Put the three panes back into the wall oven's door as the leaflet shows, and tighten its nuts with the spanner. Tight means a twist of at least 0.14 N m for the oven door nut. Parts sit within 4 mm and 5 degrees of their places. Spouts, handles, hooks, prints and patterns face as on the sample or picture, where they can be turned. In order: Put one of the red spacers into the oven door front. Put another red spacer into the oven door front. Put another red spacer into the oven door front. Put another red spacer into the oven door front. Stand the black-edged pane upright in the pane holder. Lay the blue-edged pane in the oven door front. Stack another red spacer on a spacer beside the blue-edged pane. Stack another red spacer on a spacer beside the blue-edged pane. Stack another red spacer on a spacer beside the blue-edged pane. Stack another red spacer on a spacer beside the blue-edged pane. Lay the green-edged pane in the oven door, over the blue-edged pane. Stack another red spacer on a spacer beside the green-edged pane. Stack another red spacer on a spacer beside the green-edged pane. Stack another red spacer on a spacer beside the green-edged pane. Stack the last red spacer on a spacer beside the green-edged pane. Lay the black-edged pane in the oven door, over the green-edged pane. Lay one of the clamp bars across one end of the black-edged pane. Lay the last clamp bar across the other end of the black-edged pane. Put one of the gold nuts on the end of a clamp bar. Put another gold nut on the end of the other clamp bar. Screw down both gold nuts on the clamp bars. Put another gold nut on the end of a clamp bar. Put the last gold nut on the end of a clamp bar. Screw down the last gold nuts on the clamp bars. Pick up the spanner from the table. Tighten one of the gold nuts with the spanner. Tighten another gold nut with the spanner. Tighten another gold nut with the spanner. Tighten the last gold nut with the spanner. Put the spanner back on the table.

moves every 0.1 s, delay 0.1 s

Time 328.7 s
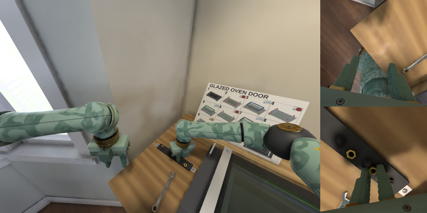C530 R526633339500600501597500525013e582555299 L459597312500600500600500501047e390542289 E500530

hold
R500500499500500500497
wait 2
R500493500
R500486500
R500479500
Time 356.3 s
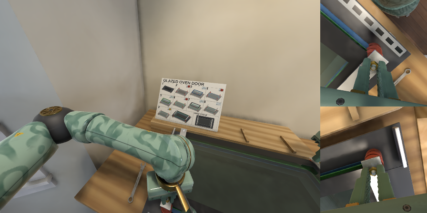C530 R662604316500600500585500448012e633544250 L505605288499600499400499493013e435545305 E500530

R500499500500551500500 L500500500500549499500
R499499500501552500500 L500500500500549499500
R499499500501552500500 L500500500500548500500e500522497
R499499500500552500500 L500500500500549500500
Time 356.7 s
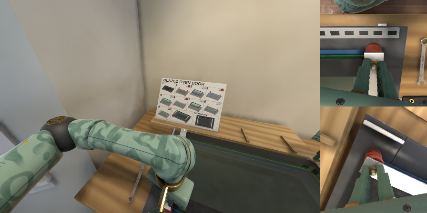C530 R662603316500600501524501403012e633543250 L504604288499600500422499562013e435553305 E500530

R499499500500551500500 L500500500500549500500
R499499500500551500500 L500500500500548499500
R500499500500550500500 L500500500500547499500e502522496
R500499500501543500500e501496501 L500500500500540500500
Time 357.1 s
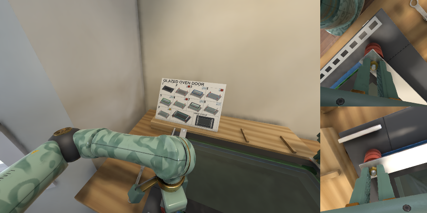C530 R662604316500600500447500415012e633543250 L504605288499600501486499599013e435562303 E500530

R500499500501534500509 L500500500500532500508
R500499499500519500500 L500500500500518500500
R500499499500506500500
hold
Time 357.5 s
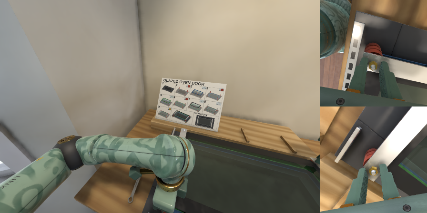C530 R662603316500600501413500451021e633541250 L504604288499600501533500595021e436567302 E500530

R500500499500497500500 L500500499500497500500
R500500500500486500500 L500500499500486500500
R500499500500473500500 L500500499500473500500
R500499499500461500500 L500499499500461500500e497486503
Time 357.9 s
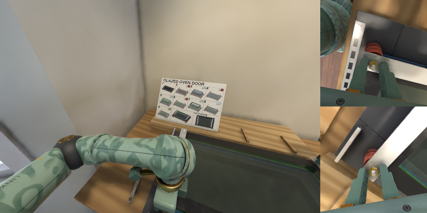C530 R662604316500600501417500444021e633541250 L504605288499600501524500597021e436566302 E500530

R500500499500453500500 L500499499500453499500
R499499499500449500500 L499499500500449500500
R499499500500448500500 L499500500500449500500
R500500500500448500500 L500499500500449500500e499482503
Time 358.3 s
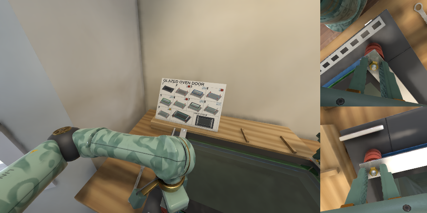C530 R662604316500600501471501404021e633542250 L504605288499600500457499590021e435559304 E500530

R500500500500449500500 L500499499500449500500
R500499499500449500500 L500499499500449500500
R500499499501449500500e501500499 L500499499501448500500
R499499499500449500500 L500499500501448500500
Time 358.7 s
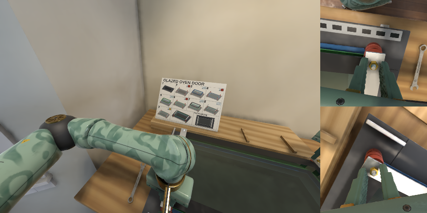C530 R663603316500600501548501412021e633543249 L505604288499600500406499534021e435549305 E500530

R499499500500449500500 L499500499500450500500e499483500
R500500500500448500500 L499500500500449500500
R500500499500449500500 L500499500500449500500
R500499499500449500500 L500499499500449500500
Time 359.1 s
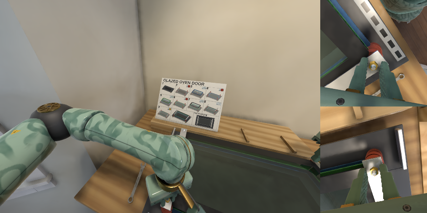C530 R662603316500600501596500473021e633544249 L505605288499600500410499456021e435541305 E500530

R500499499500449500500e500499500 L500499499500450500500e501484498
R500499500500448500500 L500499500500449500500
R500499500501449500500 L500499500500449500500
R500500499501449500500 L500500499500449500500
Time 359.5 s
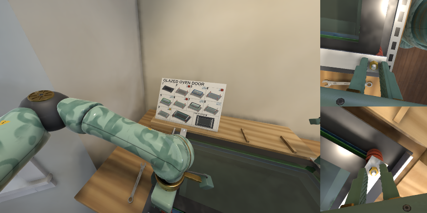C530 R663603316500600501587500549021e633545250 L505604288500600500468500405021e437532304 E500530

R500500499500449499500 L500500499500448500500
R499499500500448499500 L499499500500448500500
R499499500500448500500 L499499500500449500500
R500499500500449500500e500498501 L500499499500449500500
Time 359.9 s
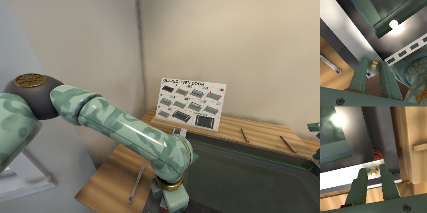C530 R662604316500600501527499596021e633546249 L505604288500600500545500411021e439523301 E500530

R500500500500449500500 L500499499501449500500
R500499499500449500500 L500499500501450500500
R500499499500450500500 L500499500500451499500
R500500499500457500500 L500500499500457499500e506486493
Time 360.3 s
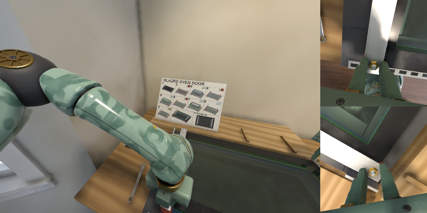C530 R662603316500600501450500587021e633546249 L505604288500600501595500468021e443512297 E500530

R500500500501467500500 L499500500500466500500
R500499500501482500500 L499500500500482500500
L500499500500494500500
hold
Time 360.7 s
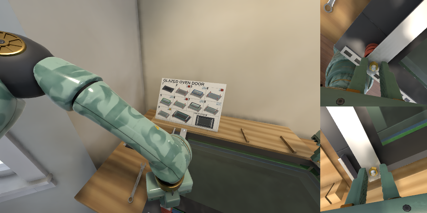C530 R663604316500600501415499552021e633546249 L505604288501600501598499518021e446508295 E500530

hold
R499499500500500500500 L500499498
R499499500500500500497 L500499498500500500497
L500499499500500500496
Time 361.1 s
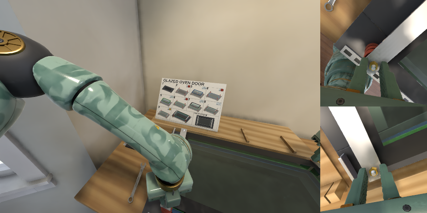C530 R662604316500600501414499551021e633546249 L505604288501600501598499519021e446508295 E500530

hold
R500499499500500500497 L500500500500500500497
hold
R500499500500500500497 L500500499500500500497
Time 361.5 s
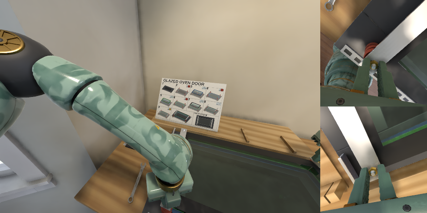C530 R662604316500600501414499551015e633546249 L505604288501600501598499519014e446508295 E500530

hold
R499499500500500500497
hold
hold
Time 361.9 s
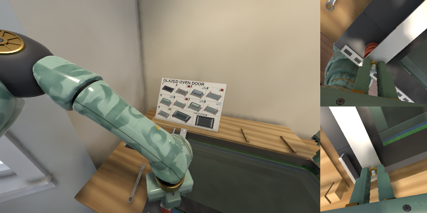C530 R663603316500600501414500552013e633546249 L505604288500600501598499519013e446508295 E500530

R499500500500502500496 L500499499500503500500
R499500500500513500509 L500500499500514500500
R499500500500527500500 L500500499500527499500
R499500500500540500500 L500500499500539499500
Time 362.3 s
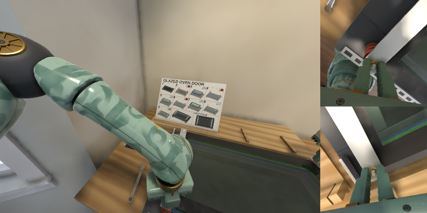C530 R663604316500600501419500559012e633546249 L505604288500600501600500510013e445509295 E500530

R499500500501547500500 L500500499500547500500
R499500500501551500500 L500500499499551500500
R500500500500552501500 L500500499499552500500
R500500500500552501500e499496501 L500500499500552500500
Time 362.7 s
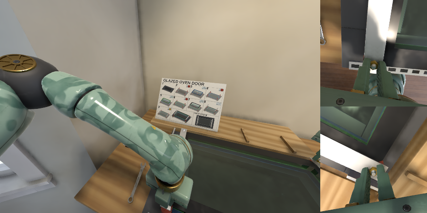C530 R662604316501600501474499597013e633546249 L505604288501600501584500446013e441517299 E500530

R500500500500551500500 L500500499500551500500
R500500500500552500500 L500500499499552500500
R499500500500551500500 L500500499499551500500
R499500500500551500500 L500500499500551500500
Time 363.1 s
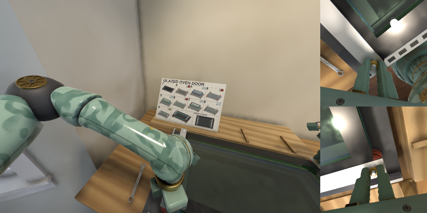C530 R663604316500600501551500586013e633545250 L505605288500600500520500402013e438526302 E500530

R499499500500551500500 L500500499500551500500
R499499500500552500500 L500500498500552500500e496524504
R499499500500551500500 L500500498500550500500
R499499500501552500500e501495501 L500500498499551500500
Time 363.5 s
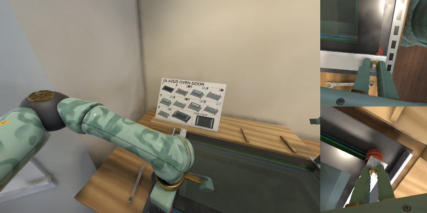C530 R662604316500600500597500525013e633545250 L505605288499600500446500416013e436535304 E500530

R499499499501552500500 L500500498499552500500
R499499499500551500500 L500500498499552499500
R499499499500551501500 L500500498499551499500
R499499500501551501500 L500500498500551500500
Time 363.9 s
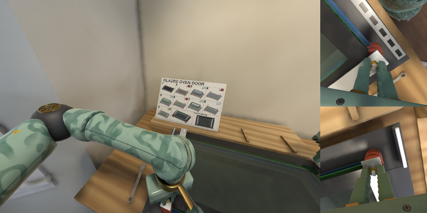C530 R662603315500600500586500448013e633543249 L505604288499600500402499479013e435543305 E500530

R499499500500551500500 L500500498500552500500e500523499
R499499500500551500500 L500500498499551500500
R499499500501551500500 L500500498499551500500
R499499500501552500500 L500500498499551500500
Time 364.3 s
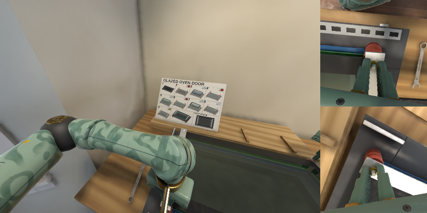C530 R662604316500600500524500403013e633543250 L505605288498600500416498555013e435552305 E500530

R499499500500551500500 L500500498499551500500e501524496
R499499500500551500500 L500500498499552499500
R499499500501550500500 L500500499499550499500
R499499500501543500500e501496501 L500500499500542500500
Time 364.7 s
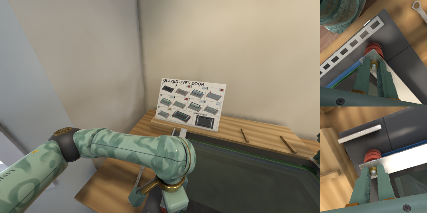C530 R662604316500600500447500415013e633543250 L504605288499600501480499598013e436562303 E500530

R499499500500534500510 L500501499500534500508
R499499500500518500508 L500501499499519500500
R500499499500506500500 L500500499
hold
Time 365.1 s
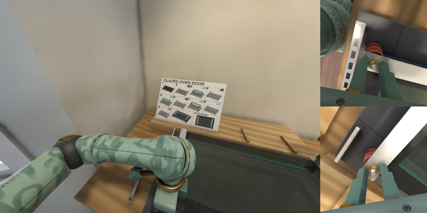C530 R662604316500600501413500451021e633541250 L504605287499600500529500596021e437567302 E500530

R500500499500498500500 L500500499500497500500
R500500500500486500500 L500500499500486500500e499498500
R500500500500472500500 L500499500501473500500
R500499499500461500500 L499499500501461500500
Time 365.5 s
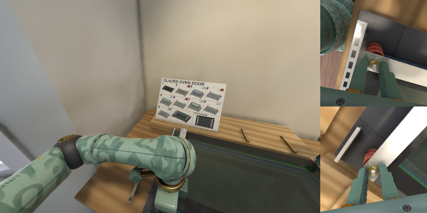C530 R662604316500600501417500444021e633541250 L505605287499600500521500598021e437566302 E500530

R500499499500453500500 L499500499500452499500
R500500499500449500500 L500499499500449499500e497482504
R500499499500448500500 L500499500500448500500
R500499500500448500500 L500500500500448500500
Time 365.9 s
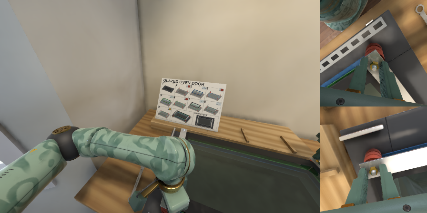C530 R662604316500600501471501404021e633542250 L505605287499600500455499589021e435559304 E500530

R500499500500448500500 L500499500500449500500e500481501
R499500499500449500500 L499499499500450500500
R499500499500449500500 L500499499500449500500
R500500500500449500500 L500500500500448500500
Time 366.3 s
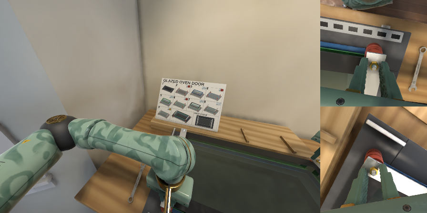C530 R662604316500600501548501412021e633544250 L505605288499600500405499530021e435550305 E500530

R500499500500448500500e500499501 L500499500500448500500e501482500
R500499499500448500500 L499499499500449500500
R499499500500449500500 L499499499500450500500
R500500499500449500500 L500499500500449500500
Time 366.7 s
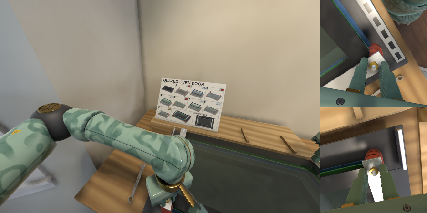C530 R662604316500600501596500473021e633544249 L505605288500600500412499453021e435541305 E500530

R500499500500449500500 L501500500500449500500
R500499499500449500500 L500500499500449500500
R500499500500449500500 L499499499500449500500e502482497
R500499500501448500500 L500499500500448500500
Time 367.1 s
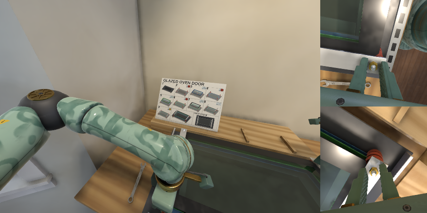C530 R662604316500600500587500549021e633545250 L505605288500600500471500404021e437531304 E500530

R499500500500449500500e500498500 L500499500500449500500
R500500499500449500500 L500499500500449500500
R500499499501449500500 L500499499500450500500
R500500499500448500500 L500499499500449500500
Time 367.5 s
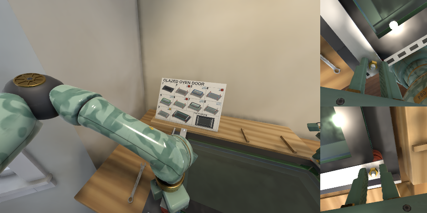C530 R662604316500600501527499596021e633545250 L505604288501600500547500412021e439523301 E500530

R500499500500449500500 L499500500500449500500
R500499500500449500500 L499500500500449500500
R500499499501451500500 L500499500500450500500
R500499499501457500500 L500499499500457500500e508485492
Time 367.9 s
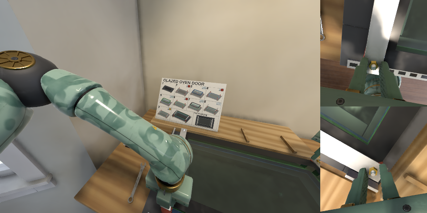C530 R663604316500600500450500587021e633546250 L505604288501600501596500471021e443513297 E500530

R500500499500467499500 L500499499500468500500
R499500500500481499500 L499500500500482500500
L500499500500494500500
L500499499
